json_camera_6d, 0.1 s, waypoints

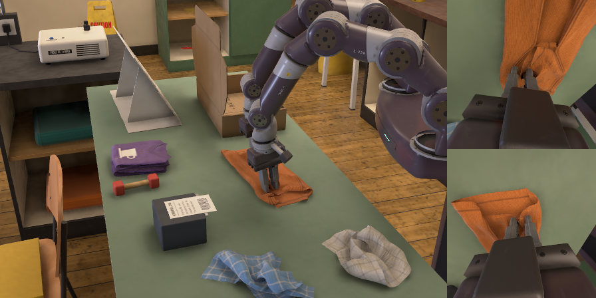R 111 7 1691, 12 86 50, 90 -31 31, 18. L 129 100 1510, 13 85 50, 91 -30 27, 18. Base. Camera 815, -1 -89 -47
{"right": {"position": [0.111, 0.007, 1.691], "rotation": [-0.421, -0.417, 0.806, 0.899, -0.309, 0.311], "gripper": 0.018}, "left": {"position": [0.129, 0.100, 1.510], "rotation": [-0.387, -0.423, 0.820, 0.912, -0.305, 0.273], "gripper": 0.018}, "base": [0.000, 0.000, 0.000]}

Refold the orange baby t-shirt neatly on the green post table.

{"right": {"position": [0.098, 0.011, 1.686], "rotation": [-0.422, -0.416, 0.806, 0.905, -0.244, 0.347], "gripper": 0.018}, "left": {"position": [0.115, 0.103, 1.506], "rotation": [-0.387, -0.415, 0.823, 0.919, -0.247, 0.307], "gripper": 0.018}, "base": [0.000, 0.000, 0.000]}
